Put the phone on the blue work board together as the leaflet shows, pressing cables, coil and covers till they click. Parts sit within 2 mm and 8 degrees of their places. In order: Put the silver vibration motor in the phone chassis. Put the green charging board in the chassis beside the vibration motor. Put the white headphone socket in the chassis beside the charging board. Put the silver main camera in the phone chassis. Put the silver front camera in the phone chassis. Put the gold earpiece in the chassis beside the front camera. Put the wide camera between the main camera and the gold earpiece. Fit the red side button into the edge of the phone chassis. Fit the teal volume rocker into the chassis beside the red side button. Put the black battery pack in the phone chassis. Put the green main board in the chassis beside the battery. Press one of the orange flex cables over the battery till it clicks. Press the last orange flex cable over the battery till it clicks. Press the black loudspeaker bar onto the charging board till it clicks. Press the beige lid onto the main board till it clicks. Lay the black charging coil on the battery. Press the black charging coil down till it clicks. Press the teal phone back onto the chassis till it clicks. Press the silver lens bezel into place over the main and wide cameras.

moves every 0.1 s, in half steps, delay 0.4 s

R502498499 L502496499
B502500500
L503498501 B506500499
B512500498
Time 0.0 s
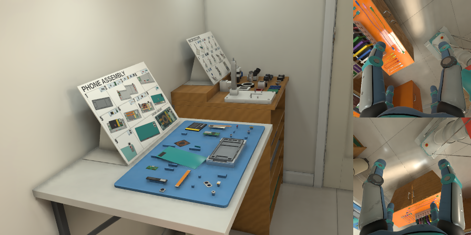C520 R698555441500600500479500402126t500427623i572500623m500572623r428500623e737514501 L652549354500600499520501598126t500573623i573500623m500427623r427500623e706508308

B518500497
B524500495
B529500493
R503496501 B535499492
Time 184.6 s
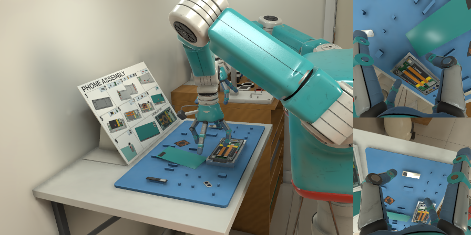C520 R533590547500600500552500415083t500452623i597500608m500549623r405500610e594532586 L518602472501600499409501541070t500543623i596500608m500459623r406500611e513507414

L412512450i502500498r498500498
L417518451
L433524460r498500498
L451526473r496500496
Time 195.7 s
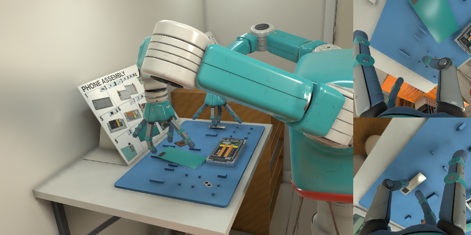C520 R532612543500600501458501409023t500482623i593500612m500518623r404500609e587539585 L483591450501600499556500583059t500536623i596500608m500463624r404500609e501520383

L502498499
hold
R502498499
R502502499
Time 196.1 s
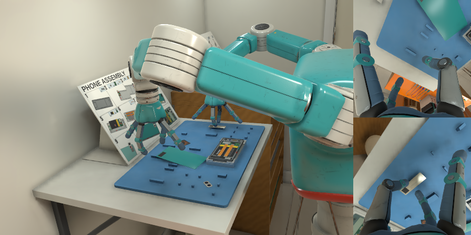C520 R532612543500600501458501409023t500482623i593500612m500518623r404500608e587539585 L479590448501600498559501581059t500536623i596500608m500463624r404500609e501522382

R502506499
R502506499
R502506499
R502504499
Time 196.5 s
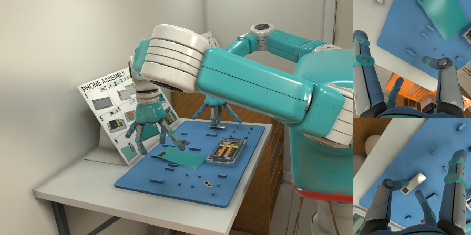C520 R532613543500600501458501409023t500482623i593500612m500518623r404500608e587540585 L479590448500600498559501581059t500536623i596500608m500463624r404500609e501522382

R502502499
hold
hold
hold
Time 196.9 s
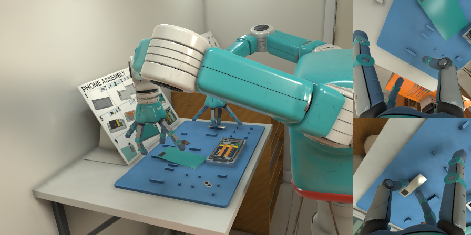C520 R532614543500600501458501409023t500482623i593500612m500518623r404500608e587540585 L479590448500600498559501581059t500536623i596500608m500463624r404500609e501522382

Rt500504500m500495500
hold
Rt500504500m500495500
Rt500504500m500495500
Rt500504500
R501498502t500501499m500497498
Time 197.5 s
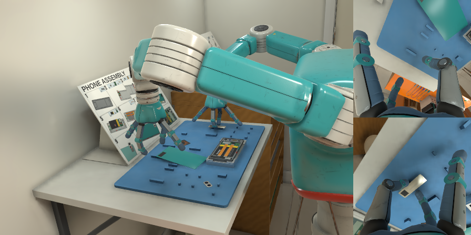C520 R532615543500600501458501409022t500482623i593500612m500518623r404500608e587541585 L479590448500600498559501581059t500536623i596500608m500463624r404500609e501522382

Rt500504497i502500498m500492495r503500502
Rt500504497i499500501m500491495r505500504
Rt500506498i497500502m500491496r505500504
R502498499i496500503m500491496r505500504
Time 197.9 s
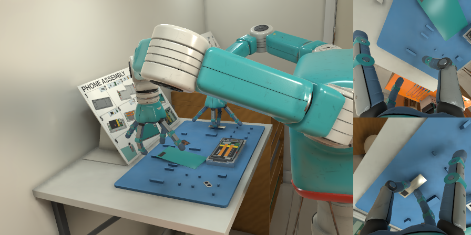C520 R532615543500600501458501409013t500486623i593500612m500513624r404500608e587541585 L479590448500600498559501581059t500536623i596500608m500463624r404500609e501522382

Ri495500503r505500504
Ri494500504r505500504
Rt500505497i494500504r506500504
Ri494500503r506500504
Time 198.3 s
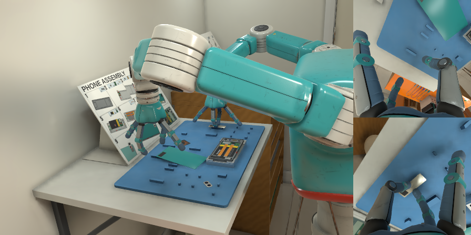C520 R532615543500600501458501409009t500488622i591500613m500510622r407500611e587541585 L479590448500600498559501581059t500536623i596500608m500463624r404500609e501522382

R502498499i494500503r506500504
R502492499i495500503r506500503
R502484499i494500503r505500503
R502474499
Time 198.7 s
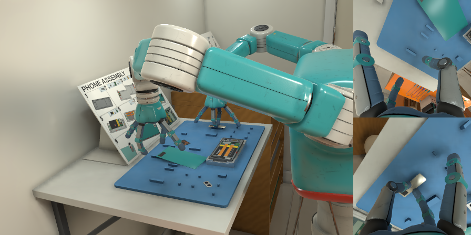C520 R532615543500600501458501409008t500488623i585500617m500510622r413500616e587541585 L479590448500600498559501581059t500536623i596500608m500463624r404500609e501522382

R501464497i497500501r504500502e506480498
R502462484e501476494
R507466464i499500500r501500500e489478488
R511474437r501500500
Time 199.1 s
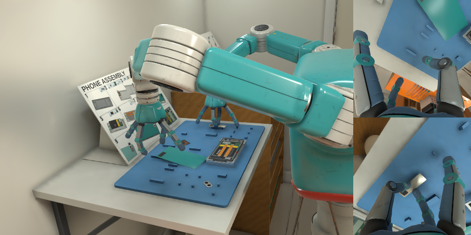C520 R532613543500600501458501409008t500488622i578500621m500510622r420500620e587539585 L479590448500600498559501581059t500536623i596500608m500463624r404500609e501522382

R510480414
R511488401r502500501
R514492397
R515496396
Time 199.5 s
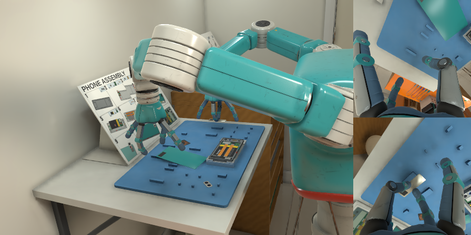C520 R532607540500600501458501409008t500488622i576500622m500510622r423500622e587536584 L479590448500600498559501581059t500536623i596500608m500463624r404500609e501522382

R513502400e444490444
R512506410
R510508428
R507512450
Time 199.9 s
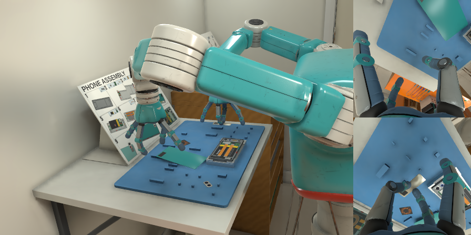C520 R535604517500600501458501409008t500488622i575500622m500510622r425500622e573533573 L479591448500600498559501581059t500536623i596500608m500463624r404500609e501522382

R506514470498498501500
R503512486
R501510494
R502506499
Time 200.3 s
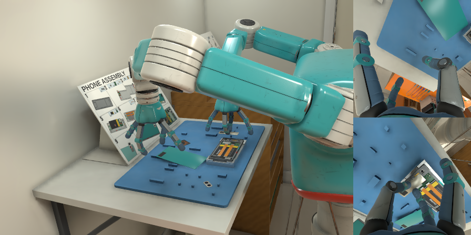C520 R537605500500600501458501409008t500488622i575500622m500510622r425500622e565532564 L479590448500600498559501581059t500536623i596500608m500463624r404500609e501522382

R503502501
R503500501
hold
hold
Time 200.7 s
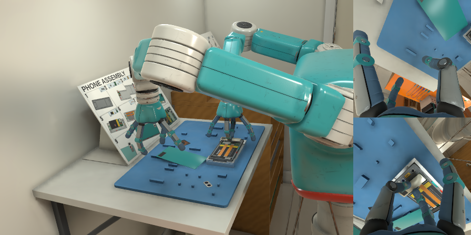C520 R537609496500600500459500409008t500488622i575500622m500510622r425500622e563534561 L479590448500600498559501581059t500536623i596500608m500463624r404500609e501522382

hold
R501500497t500505498i501500500m500493497r499500499
R501504497t500504498i503500499m500494497r497500499
R499504498500502500500i504500498m500495497r496500498
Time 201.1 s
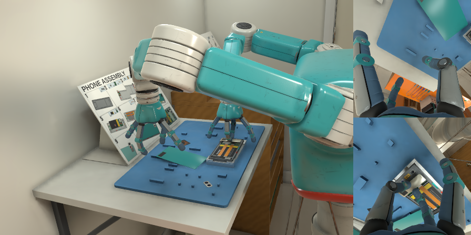C520 R538609496500600500459500409008t500488622i575500622m500510622r425500622e563535561 L479590448500600498559501581059t500536623i596500608m500463624r404500609e501522382

R500502500t500503499i505500498m500495498r495500497
Ri505500497m500496498r495500497
R502500499i505500498r495500497
R502502499t500502499i504500498r496500498
R502506499i503500498r497500498
